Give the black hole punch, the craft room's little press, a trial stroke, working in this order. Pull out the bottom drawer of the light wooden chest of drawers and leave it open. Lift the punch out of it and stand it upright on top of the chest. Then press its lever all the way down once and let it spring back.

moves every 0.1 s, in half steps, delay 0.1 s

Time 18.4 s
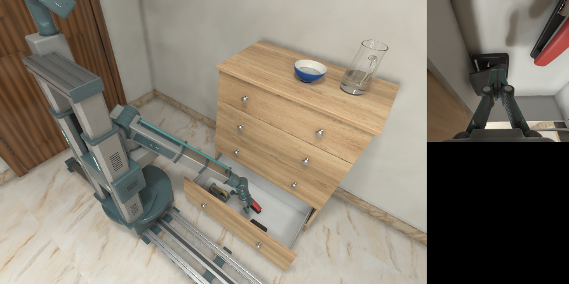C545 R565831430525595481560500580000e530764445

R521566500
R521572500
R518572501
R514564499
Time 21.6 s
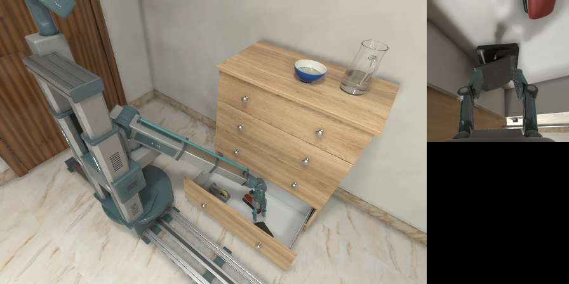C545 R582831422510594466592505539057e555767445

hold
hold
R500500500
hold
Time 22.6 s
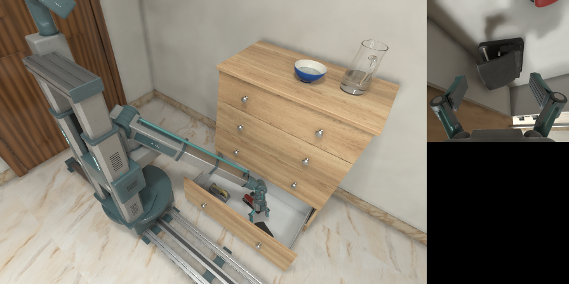C545 R583833419509593464593505537095e555769443

R527540438494480497500
R523542448
R519542461496492499500
R516540474
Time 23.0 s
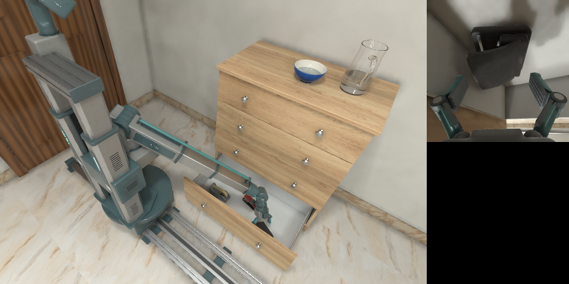C545 R587839409514592463589505546095e557775435

R516536485
R514534494
R511534497
R507532498
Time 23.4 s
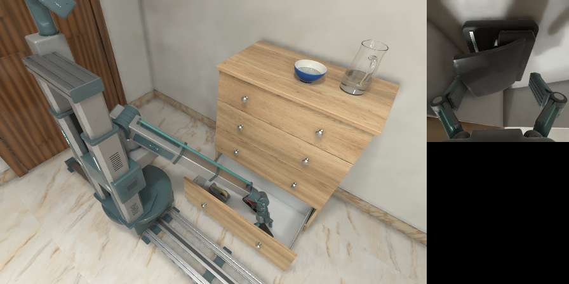C545 R589844406515591462588505547096e559780433

R506532500
hold
R501514501
hold
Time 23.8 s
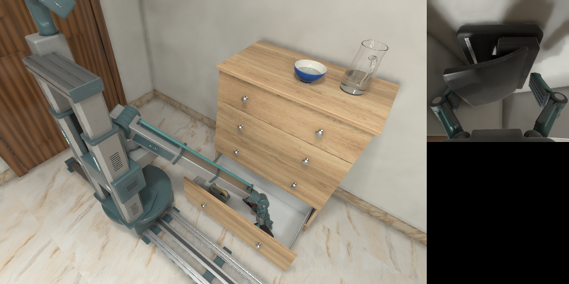C545 R590849406515591461588506547096e561785433

R501502501501500499460
R501502501501500499460
R501500501500500500460
R501500501500500500460
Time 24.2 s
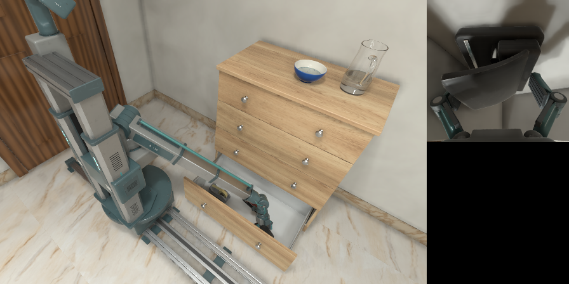C545 R590850406515591462588505547094e560785432

R500500500500500500490
R500500500500500500490
R501500501500500500490
R501492501
R504482504
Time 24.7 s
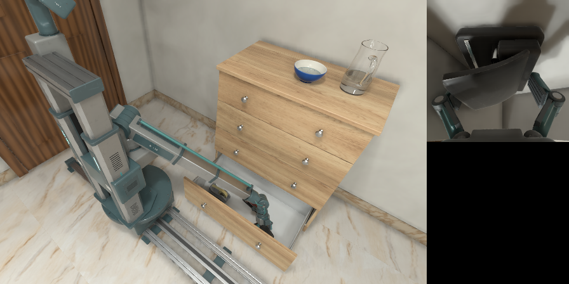C545 R590850406515591462588505547093e560785433

R506458508
R508434510
R509404514
R512384516
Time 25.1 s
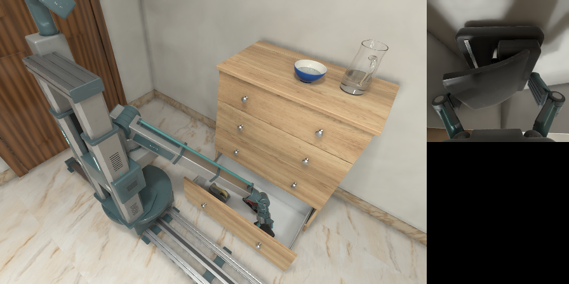C545 R591845407515591462588505547093e561781433

R512366516
R511358515
R508356512
R508358510
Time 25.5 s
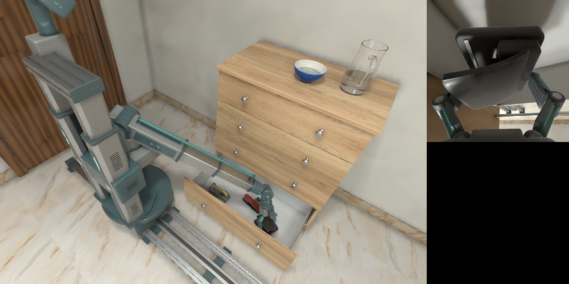C545 R593827409515591462588505547093e562764436

R506374508
R503394506
R502422504
R503446503
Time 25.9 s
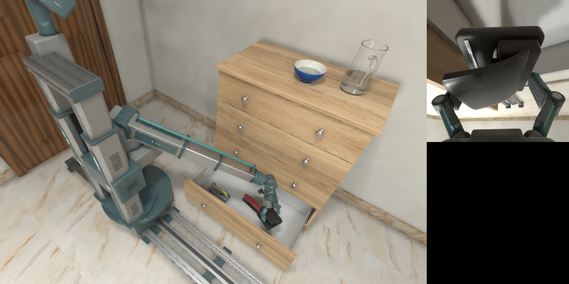C545 R594806411515591462588505547093e562746437

R501468501
hold
hold
hold
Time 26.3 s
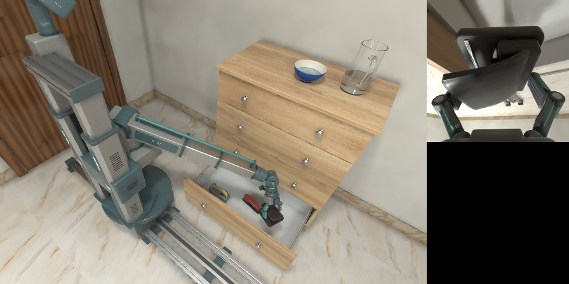C545 R594800411515591462588505547093e562741437

hold
R499486501
R499472501
R497442503500498500500
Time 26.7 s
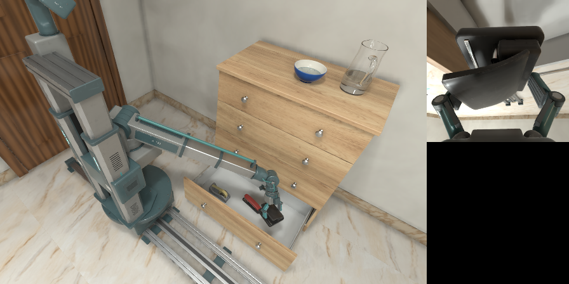C545 R594799411515591462588505547093e562740437

R495414506500496500500
R488380516500490500500
R483354525500484500500
R473338535501478501500
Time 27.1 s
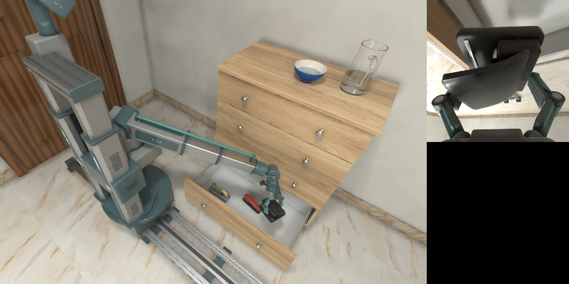C545 R593786412516591462587505549093e560730438

R467332545501474501500
R460332553501470501500
R457334559500466500500
R456336560500464500500
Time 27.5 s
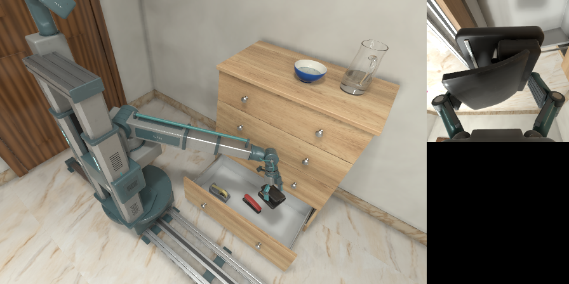C545 R588760419521592466579505561093e553708442

R455336562501464501500
R455336562501464501500
R455336562501464501500
R455336562501464501500
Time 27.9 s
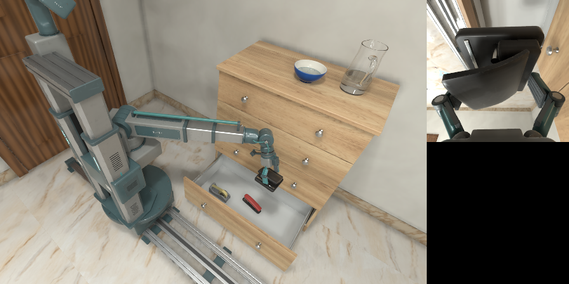C545 R581735429526592471566505575093e543686448

R455336562501462501500
R453336563501462501500
R453336563500462500500
R455336562500464500500
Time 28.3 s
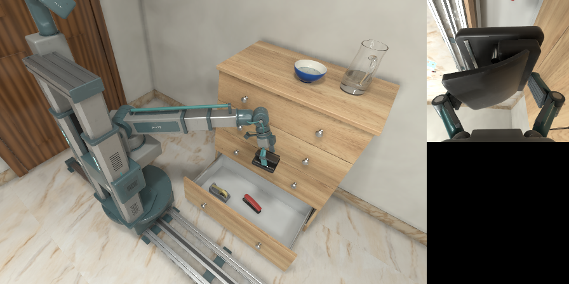C545 R574710438531592477549505587093e533665453

R455338562503464500500
R455338562503464500500
R455336564501464501500
R455336564501462501500
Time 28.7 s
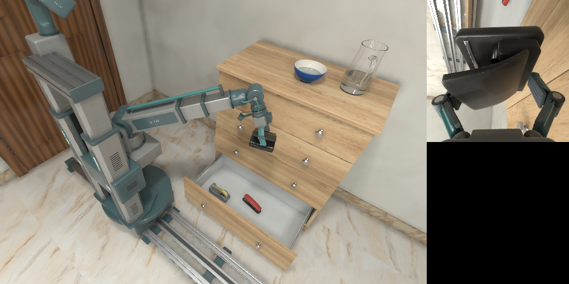C545 R567685448535592484531504595093e525644458

R456336563501462501500
R455336562501462501500
R455336564501464501500
R458338570501464501500
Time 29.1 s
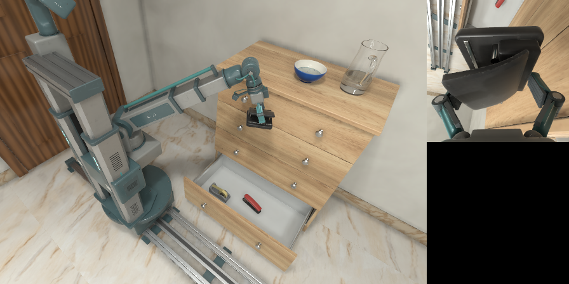C545 R560659457536593492511504599093e518622463

R463342580501464501500
R473354597501464499500
R483368617501464499500
R498392639501466499500
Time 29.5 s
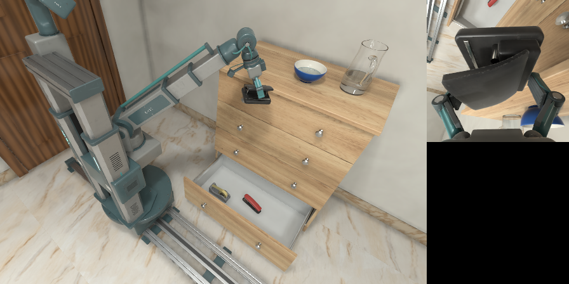C545 R554636470537593499492504600093e514601469

R511416654500468497500
R526444664500472497500
R536466671501476496500
R542482674501478496500
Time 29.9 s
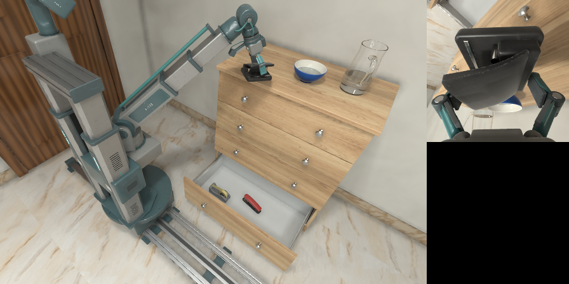C545 R556623493538592505476504597093e515588485

R545492674501480496500
R543502664501482496500
R539514650500484497500
R531538615
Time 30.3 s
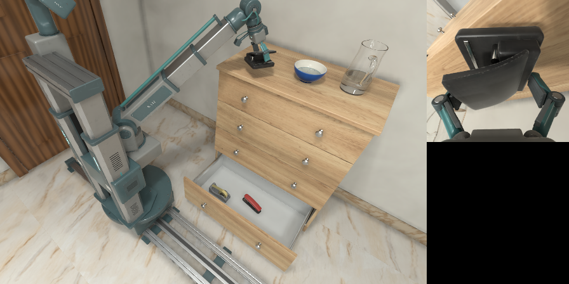C545 R563622520539592509466505594093e521586506

R520556576501492499500
R510564539501496499500
R505560515
R502548504
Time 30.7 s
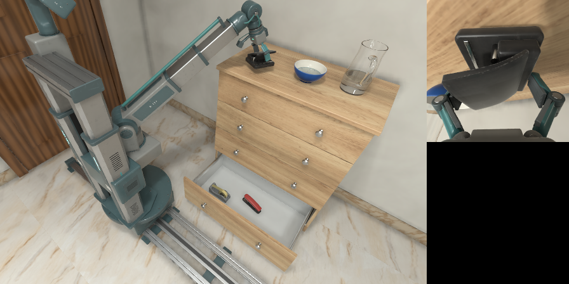C545 R566630532539591511462505592093e525592518

R500538500
R500528500
R499524499
hold
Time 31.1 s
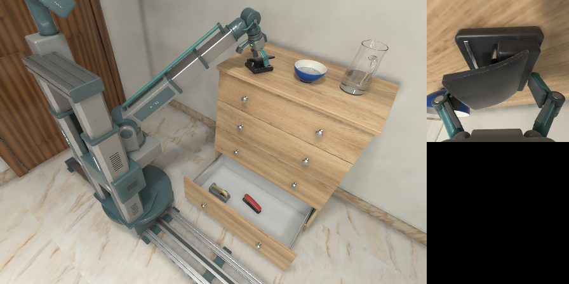C545 R566637532540591511462505592093e524598518

hold
R500502500
hold
hold
R500504500499500499510
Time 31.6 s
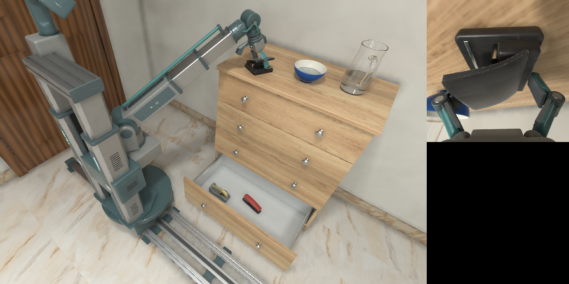C545 R566638532539591512462505592093e524600518

hold
R500498500
R500488500
R500472500
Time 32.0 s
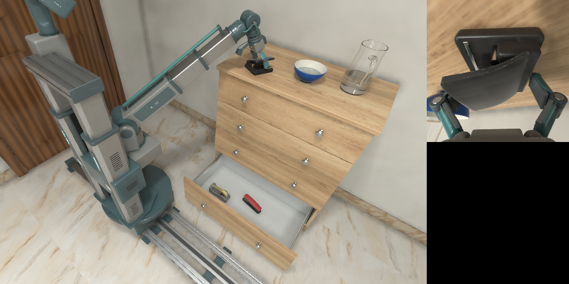C545 R566638532540591511462505592096e524600518

R501458496
R498440490500500500487
R491420481501500501500
R480412471504500501460
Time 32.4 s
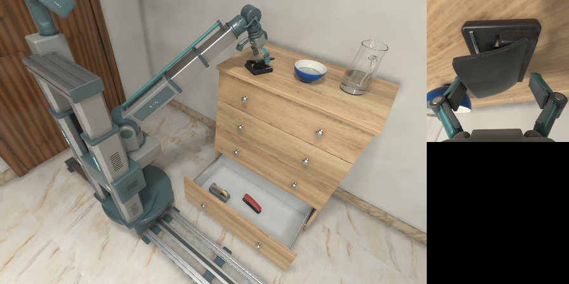C545 R566632531540591511462505592096e524596518

R470418459507500501460
R470434456508500500460
R473454462507500501460
R482472475506500500460
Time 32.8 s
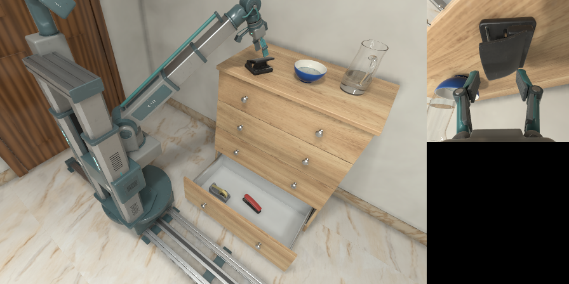C545 R562619526540591515462502592053e522584512

R491486486503500500460
R495494493501500501469
hold
hold
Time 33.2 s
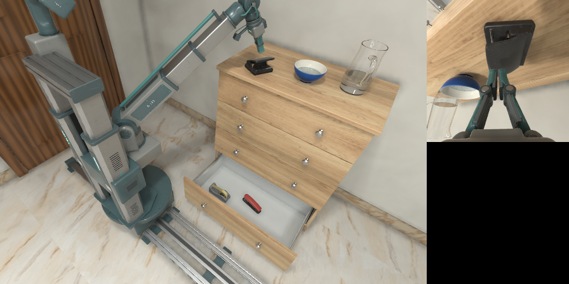C545 R560617523539591516462500592000e520582508

R500500500500500500500
hold
R506502503
R516508506
R532516513500498500500
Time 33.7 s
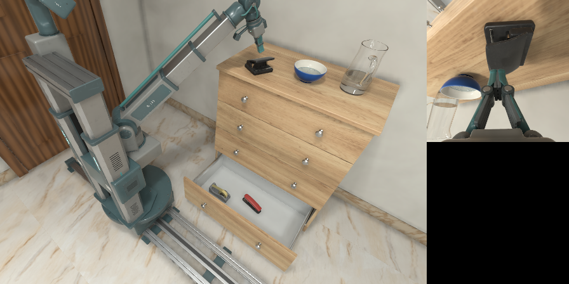C545 R560617523539591516462500592000e520581508

R545524519
R549532520500496500500
R539540517
R524540509
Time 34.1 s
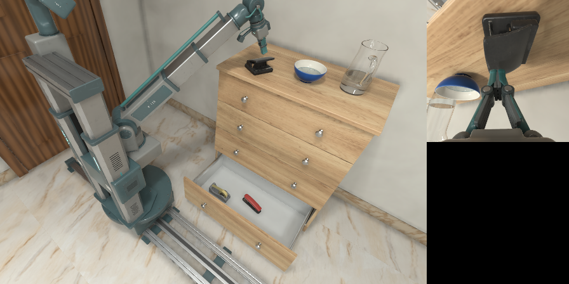C545 R566620525539591517461500592000e525584510

R511538502
R506534500
R503532497
R501534496
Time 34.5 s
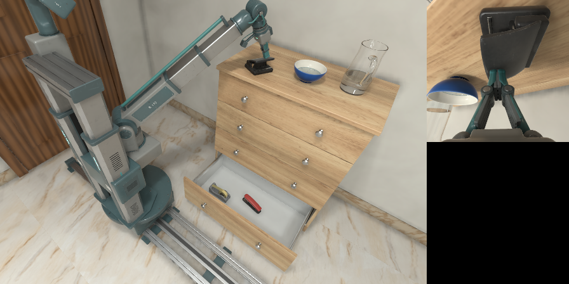C545 R569625526539591517460500592000e528589511

R503536497
R501538499
R501540499
R500538500
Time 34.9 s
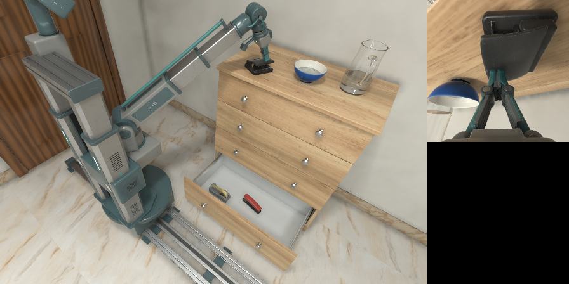C545 R570628525540590517460501592000e528592510

hold
hold
hold
R499518504
R499508507
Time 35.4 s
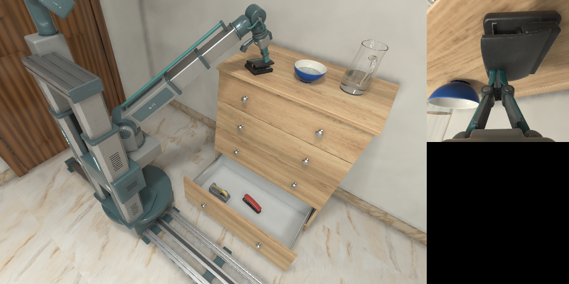C545 R570630525540590517460501592000e528593510

R496490510
R495474512
R496460510
R493446507501500501517
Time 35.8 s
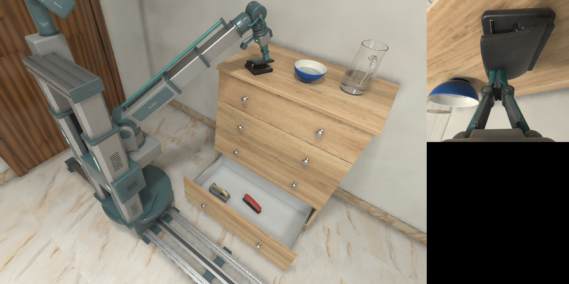C545 R569627526539590517460501592000e528591510

R482426499
R463410490500500500540
R433410479500500500540
R408422470500500500540
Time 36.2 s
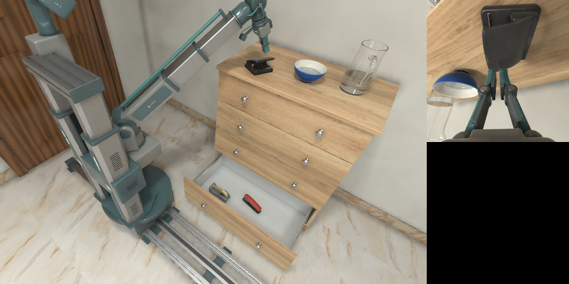C545 R566616526539591517460500592011e526582511

R395436467500500500540
R398448469500500500540
R417462475500500500540
R441474481500500500537
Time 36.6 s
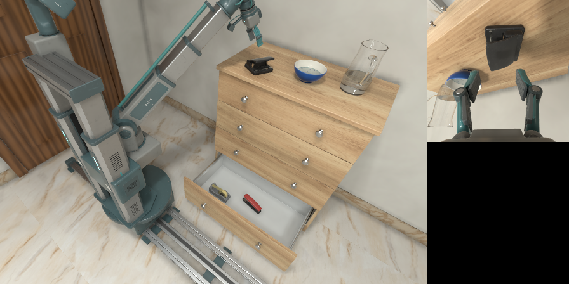C545 R551605521539590517460500592066e513572506

R467486489
hold
hold
hold
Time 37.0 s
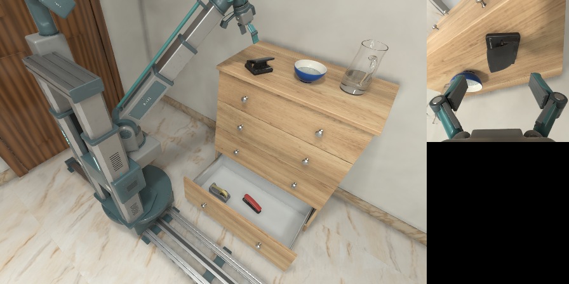C545 R545603519539590517460500592096e506570504

hold
hold
hold
hold
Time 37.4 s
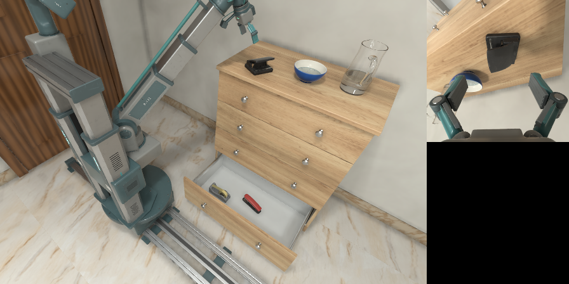C545 R545603519539590517460500592096e506570504

hold
hold
hold
hold
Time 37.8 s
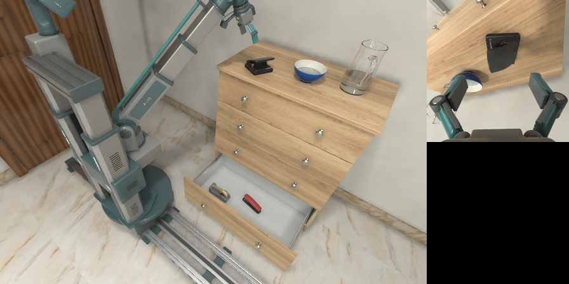C545 R545603519539590517460500592096e506570504

done
